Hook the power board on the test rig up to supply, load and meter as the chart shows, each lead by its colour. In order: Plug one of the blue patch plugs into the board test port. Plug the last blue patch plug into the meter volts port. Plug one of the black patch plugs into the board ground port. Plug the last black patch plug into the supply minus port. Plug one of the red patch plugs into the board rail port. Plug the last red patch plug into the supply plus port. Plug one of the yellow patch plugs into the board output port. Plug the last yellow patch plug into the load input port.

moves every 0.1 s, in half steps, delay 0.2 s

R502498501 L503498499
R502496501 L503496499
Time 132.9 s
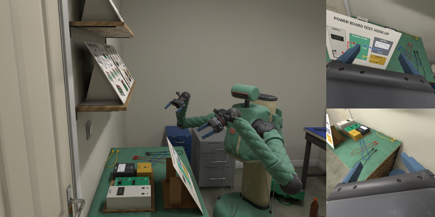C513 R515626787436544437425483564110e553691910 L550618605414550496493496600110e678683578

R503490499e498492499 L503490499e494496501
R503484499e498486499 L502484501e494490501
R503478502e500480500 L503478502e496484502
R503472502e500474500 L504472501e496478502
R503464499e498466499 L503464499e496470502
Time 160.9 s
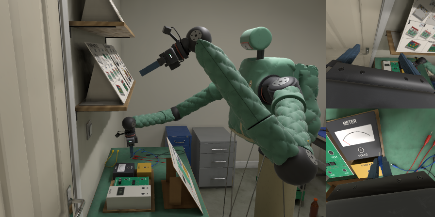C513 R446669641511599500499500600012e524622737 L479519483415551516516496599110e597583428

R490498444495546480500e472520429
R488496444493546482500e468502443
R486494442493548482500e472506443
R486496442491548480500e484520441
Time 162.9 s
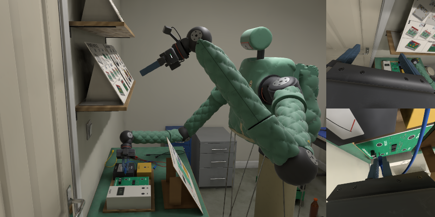C513 R442675597503571429600500504012e541653712 L479518483415550516516496599110e597583428

hold
hold
R502496502
hold
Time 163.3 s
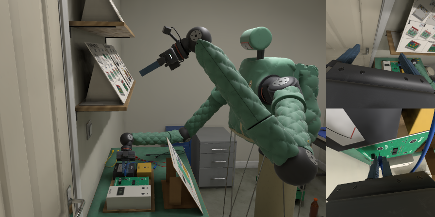C513 R442677597503571429600500504012e541654712 L479519483415550516516496599110e597583428

R504500502498502500500
R506504500496502500500
R508504500496500500500
R506504500
R504506502
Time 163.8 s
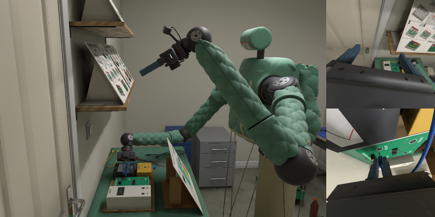C513 R443678597502570428600500504012e543655711 L479519483415550516516496599110e597583428

R502508502
R500508502
R500508502
R502508504
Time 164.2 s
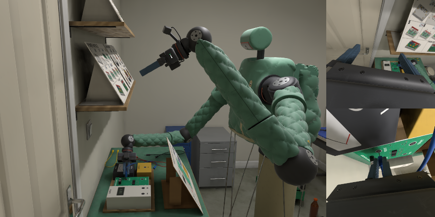C513 R443680596503569428600501504012e543655711 L479518483415550516516496599110e597583428

R502508504
R502510504
R502512502
R502512502
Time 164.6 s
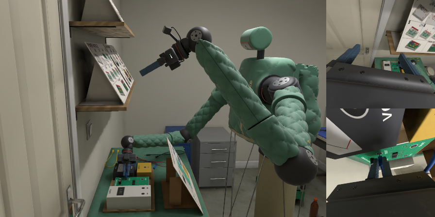C513 R443681596502569428600501504012e544656711 L479518483415550516516496599110e597583428

R502514502
R502516502
R502514502
R502508504
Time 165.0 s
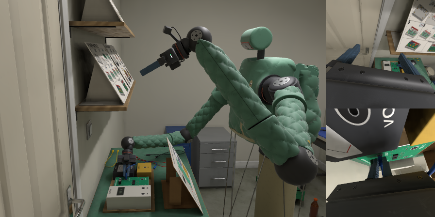C513 R443683596502569427600501504012e544656710 L479518483415550516516496599110e597583428

R502504502
R502500502
R502496502
R502494502500500500500
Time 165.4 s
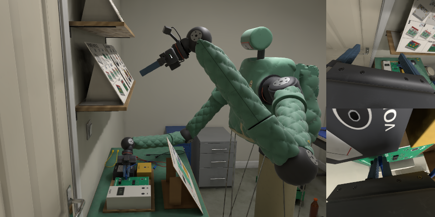C513 R443683596503569428600500504012e544656711 L479519483415550516516496599110e597583428

hold
hold
R502494504500500500518
hold
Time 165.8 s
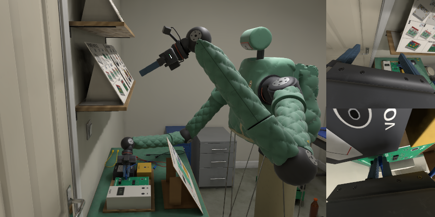C513 R443683596503569428600500504012e544656711 L479519483415550516516496599110e597583428

hold
hold
hold
hold
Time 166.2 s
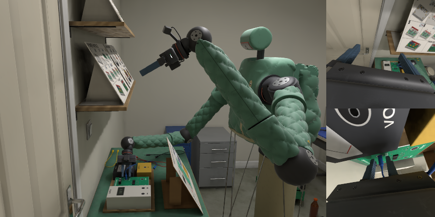C513 R443683597503569428600500504030e544656711 L479518483415550516516496599110e597582428

R502494504
R502480508
R501462518
R501444528504496502500
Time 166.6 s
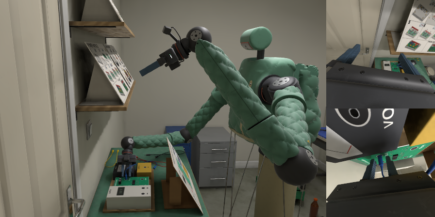C513 R443681597503569428600500504030e544656712 L479519483415550516516496599110e597583428

R501436538512488502500
R500432546524480503500
R502440550530472505500
R506450554534466507500
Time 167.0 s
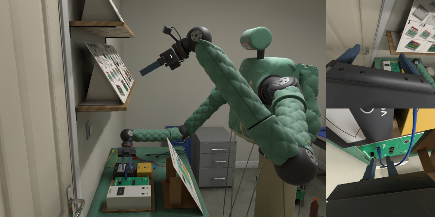C513 R443669604507576435599501512030e538648718 L479518483415550516516496599110e597583428

R514464556534462509500
R524478557530458509500
R532490561528456511500
R534496561526454513500
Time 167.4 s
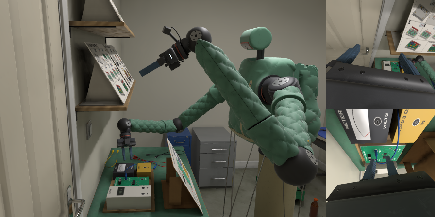C513 R446662615516589458592501538030e528636724 L479519483415550516516496599110e598583428

R532500561525454515500
R530500561523454517500
R532500559521454517500
R530498557519454519500
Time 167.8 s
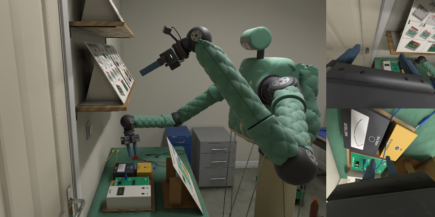C513 R453662628516597481574501567030e526628733 L479518483415550516516496599110e598583428

R528498557517454521500
R528498557515454524500
R528498555513454524500
R528498555511454526500
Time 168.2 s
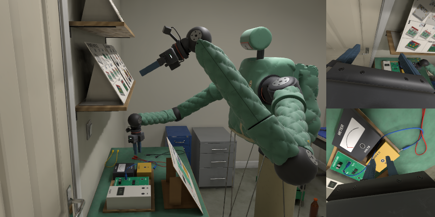C513 R459662640503600498547500588030e529620745 L479518483415550516516496599110e598583428

R526496553507454526500
R526496553505454526500
R526498551503454528500
R528498549501454528500
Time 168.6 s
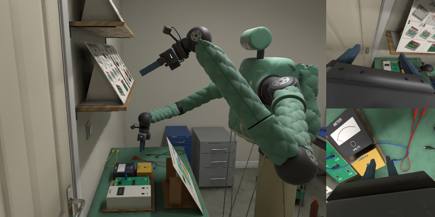C513 R464662651484599502515500599030e536611759 L479518483415550516516496599110e598583428

R530502545497456528500
R531510539495454528500
R535526527493456528500
R541546517491456528500
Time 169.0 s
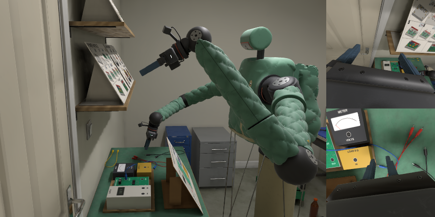C513 R470663660465593493481500598030e549598775 L479518484415550516516496599110e597583428

R544558509489456526500
R546562504487458526500
R548564504485458525500
R548562504483458523500
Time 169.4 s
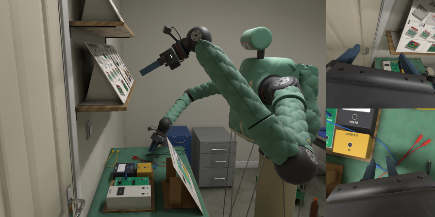C513 R479675663452583473450500587030e561590785 L479518484415550516516496599110e597583428

R544552503483464519500
R534538503486474514500
R522522499490484508500
R510510500
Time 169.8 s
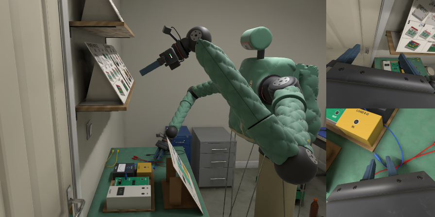C513 R488686663451572451429500571030e567587789 L479518484415550516516496599110e597583428

hold
R502498500500500500500
hold
R498500494500496500500
R489506482500486500500
